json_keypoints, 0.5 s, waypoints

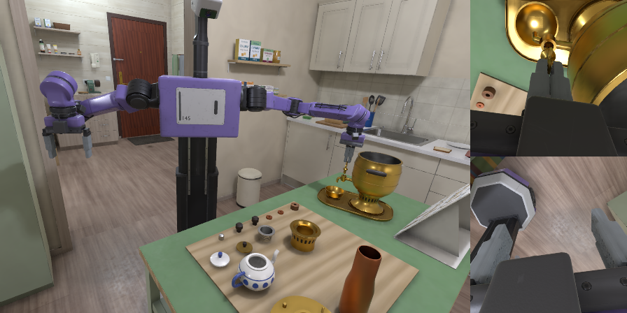R 319 -430 285, 0 0 -100, 0 -100 0, 94. L 210 677 212, 0 0 -100, 69 73 0, 5. Base. Camera 1160 -67 578, -92 20 -34, 19 98 6
{"right": {"points": [319.5, -429.9, 404.6, 319.5, -372.9, 284.6, 319.5, -486.9, 284.5]}, "left": {"points": [210.2, 676.5, 332.0, 219.2, 685.9, 212.0, 201.8, 667.5, 211.9]}, "base": [0.0, 0.0, 0.000]}

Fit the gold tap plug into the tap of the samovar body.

{"right": {"points": [319.6, -430.1, 404.5, 319.6, -373.1, 284.5, 319.6, -487.1, 284.5]}, "left": {"points": [209.1, 676.7, 303.8, 216.3, 685.1, 183.9, 202.4, 670.4, 183.7]}}
